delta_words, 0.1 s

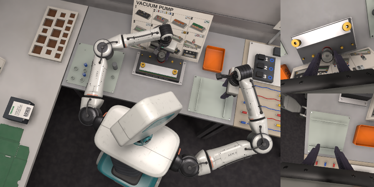R 430 1284 409, 0 100 0, 24 0 97, 56. L 114 1330 631, 0 100 0, -92 0 39, 49. Base. Camera 2267, 0 96 29, 100 1 0

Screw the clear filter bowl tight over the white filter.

R right 0 tipaway 0 L ccw 28 B500500500
